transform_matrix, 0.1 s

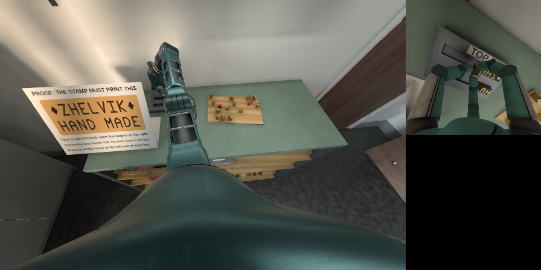R 706 142 65, 17 1 -99, -1 -100 -1, 16, tips 0 -10 148, 16 9 151, -17 10 152. Base. Camera 97 -7 599, 50 -5 -86, -11 -99 0
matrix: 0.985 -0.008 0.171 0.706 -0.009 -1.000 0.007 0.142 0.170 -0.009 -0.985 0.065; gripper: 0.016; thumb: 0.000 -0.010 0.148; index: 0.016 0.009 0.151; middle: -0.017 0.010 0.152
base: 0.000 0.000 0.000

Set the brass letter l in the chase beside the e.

matrix: 0.985 -0.007 0.171 0.706 -0.007 -1.000 0.003 0.141 0.171 -0.004 -0.985 0.064; gripper: 0.001; index: 0.005 0.002 0.145; middle: -0.004 0.003 0.146
